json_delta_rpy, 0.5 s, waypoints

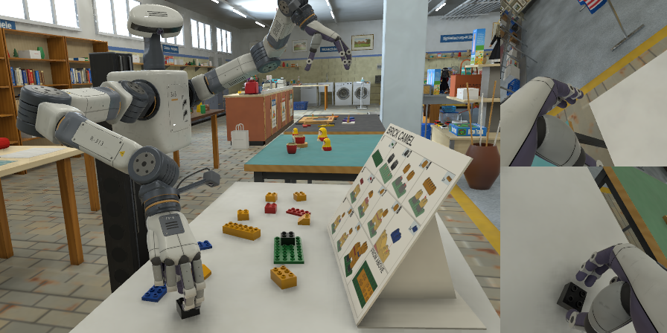R 448 -724 34, 0 0 -100, 64 -77 0, 39, tips 15 20 124, 23 74 125, 6 74 125, -10 40 66, -21 40 59. L 629 -11 409, 0 0 -100, -100 0 0, 96, tips 15 12 123, 21 -106 124, 4 -106 125, -13 -107 122, -28 -104 102. Base. Camera 715 -1287 383, -25 94 -22, 97 25 -4

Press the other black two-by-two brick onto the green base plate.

{"right": {"position": {"x": -0.9, "y": -0.3, "z": -12.8}, "rotation": {"roll": -0.1, "pitch": -0.1, "yaw": 0.0}, "grip": 0.29, "thumb": {"thumb_x": 0.1, "thumb_y": 3.1, "thumb_z": 0.1}, "index": {"index_x": 0.0, "index_y": -6.2, "index_z": 0.1}, "middle": {"middle_x": 0.0, "middle_y": -8.4, "middle_z": 0.0}, "ring": {"ring_x": -0.1, "ring_y": 0.1, "ring_z": -0.5}, "little": {"little_x": -0.4, "little_y": 0.0, "little_z": -0.7}}, "left": {"position": {"x": 0.1, "y": 0.0, "z": -0.1}}, "base": {"forward": 0.0, "left": 0.2, "turn_left": 0.0}}
